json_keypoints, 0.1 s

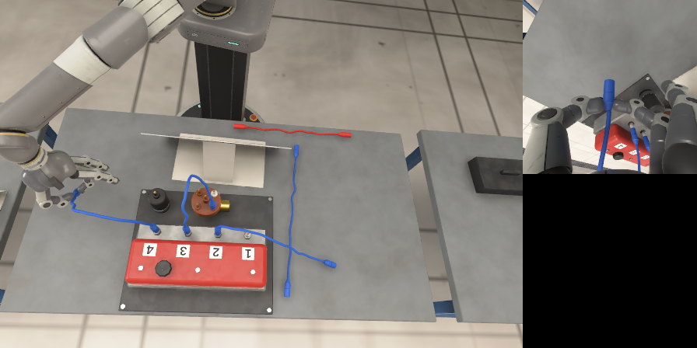R 708 -222 167, 5 19 -98, -80 59 8, 11, tips 0 -20 158, 30 95 176, 0 14 159, -30 95 176. Base. Camera 955 244 1055, -43 2 -90, -18 98 11
{"arm": {"points": [701.7, -245.3, 284.6, 720.1, -231.2, 165.8, 695.2, -212.8, 168.2], "thumb": [0.0, -20.2, 157.6], "index": [30.3, 94.5, 175.8], "middle": [0.0, 14.2, 159.4], "ring": [-30.3, 94.8, 175.9]}, "base": [0.0, 0.0, 0.000]}

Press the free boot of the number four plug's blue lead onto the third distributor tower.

{"arm": {"points": [696.2, -212.9, 276.7, 705.9, -170.6, 164.4, 688.8, -161.1, 168.3], "thumb": [0.0, -2.1, 147.2], "index": [30.3, 94.2, 175.9], "middle": [0.0, -14.0, 140.6], "ring": [-30.3, 95.1, 175.8]}}
